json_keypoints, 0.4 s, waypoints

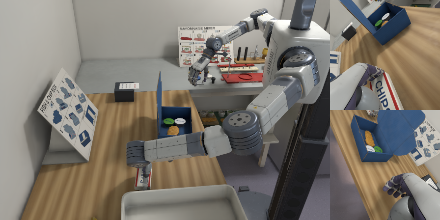R 420 -302 127, 1 0 -100, 64 76 0, 66, tips 15 6 124, 21 88 126, 4 88 126, -12 88 121, -28 90 109. L 566 402 47, 0 0 -100, -16 99 0, 96, tips 15 16 121, 21 -109 123, 3 -106 125, -13 -106 121, -27 -99 105. Base. Camera 368 1148 797, 15 -85 -51, -98 -18 1
{"right": {"points": [419.2, -301.8, 246.9, 392.1, -334.6, 126.7, 447.8, -268.6, 127.1], "thumb": [15.3, 6.3, 124.3], "index": [21.4, 87.7, 125.5], "middle": [4.5, 87.5, 125.8], "ring": [-12.3, 87.7, 121.4], "little": [-27.7, 89.9, 109.0]}, "left": {"points": [565.3, 402.5, 166.6, 556.3, 459.5, 46.5, 575.2, 345.1, 46.7], "thumb": [15.5, 15.7, 121.4], "index": [21.4, -108.9, 123.0], "middle": [3.5, -106.0, 125.4], "ring": [-12.8, -105.8, 121.0], "little": [-27.4, -99.5, 104.9]}, "base": [0.0, 0.0, 0.000]}

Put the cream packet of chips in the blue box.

{"right": {"points": [419.7, -301.7, 246.7, 392.6, -334.6, 126.5, 448.2, -268.6, 126.9], "thumb": [15.3, 6.0, 124.3], "index": [21.3, 88.5, 125.5], "middle": [4.5, 88.3, 125.8], "ring": [-12.3, 87.9, 121.4], "little": [-27.6, 90.7, 108.9]}, "left": {"points": [565.4, 402.0, 173.5, 556.4, 457.9, 53.4, 575.0, 345.5, 53.7], "thumb": [13.8, 5.2, 124.2], "index": [21.1, -100.6, 126.0], "middle": [3.8, -101.3, 126.1], "ring": [-12.6, -101.7, 122.0], "little": [-27.7, -101.3, 104.6]}}
